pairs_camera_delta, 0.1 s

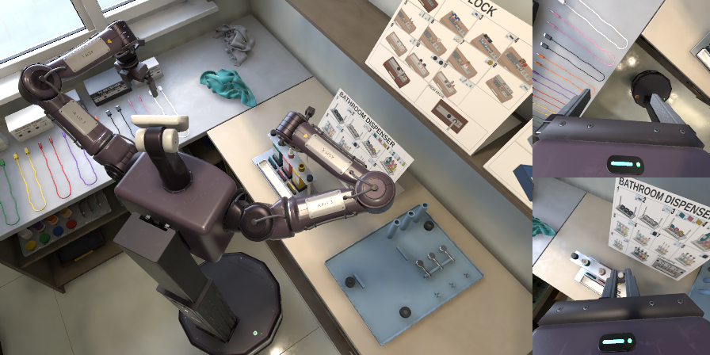R 145 -129 1329, 29 -3 96, 90 33 -27, 13. L -461 -327 1412, 6 52 85, 89 35 -28, 110. Base. Camera 2190, -6 -51 -86

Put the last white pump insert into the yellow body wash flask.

R: position x=-19 y=+1 z=+14 rotation rx=+0.3 ry=-0.8 rz=-1.3 grip=-13 | L: position x=-1 y=+0 z=+0 rotation rx=+0.0 ry=+0.1 rz=+0.0 | base forward=+0 left=+0 turn_left=+0.0
